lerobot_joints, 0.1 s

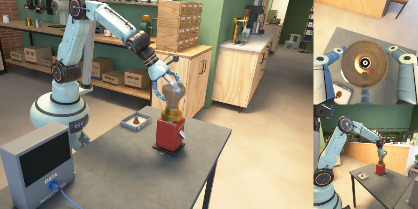R joints 7 11 92 33 35 71, 616 3 275, 59 23 -77, -6 -94 -33, 92, tips 0 -59 146, 47 23 146, -45 23 146. Torso joints 157. Base. Camera 1003 -848 626, -44 80 -40, 86 50 5
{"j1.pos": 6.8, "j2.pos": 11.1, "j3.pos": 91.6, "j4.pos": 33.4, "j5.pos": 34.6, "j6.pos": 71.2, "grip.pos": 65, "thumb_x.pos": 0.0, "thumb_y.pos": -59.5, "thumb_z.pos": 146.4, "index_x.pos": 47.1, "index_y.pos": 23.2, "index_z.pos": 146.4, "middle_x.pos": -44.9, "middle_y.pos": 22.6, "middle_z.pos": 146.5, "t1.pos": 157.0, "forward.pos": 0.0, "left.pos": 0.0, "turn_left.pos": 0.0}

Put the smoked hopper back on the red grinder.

{"j1.pos": 6.7, "j2.pos": 11.4, "j3.pos": 91.4, "j4.pos": 33.3, "j5.pos": 34.5, "j6.pos": 71.4, "grip.pos": 54, "thumb_x.pos": 1.0, "thumb_y.pos": -35.5, "thumb_z.pos": 144.6, "index_x.pos": 18.9, "index_y.pos": 2.0, "index_z.pos": 138.5, "middle_x.pos": -24.9, "middle_y.pos": 6.6, "middle_z.pos": 142.5, "t1.pos": 157.0, "forward.pos": -0.1, "left.pos": 0.2, "turn_left.pos": 0.0}
